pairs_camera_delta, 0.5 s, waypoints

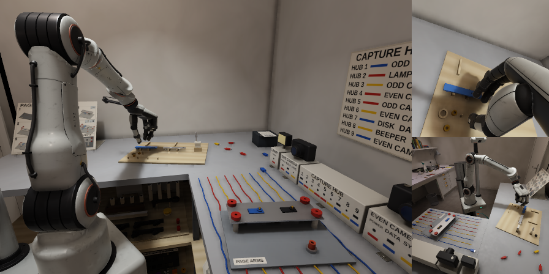R -327 7 1030, 1 97 26, 40 -24 88, 35, tips 22 39 176, 34 95 178, 9 95 178, -14 57 93, -30 56 84. Base. Camera 380, 0 -96 -27

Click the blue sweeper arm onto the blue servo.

position x=-48 y=+7 z=+59 rotation rx=+0.8 ry=-17.7 rz=-4.1 grip=+1 thumb thumb_x=+0 thumb_y=+0 thumb_z=+0 ring ring_x=+0 ring_y=+0 ring_z=+0 little little_x=+1 little_y=+0 little_z=+0 | base forward=+0 left=+0 turn_left=+0.0
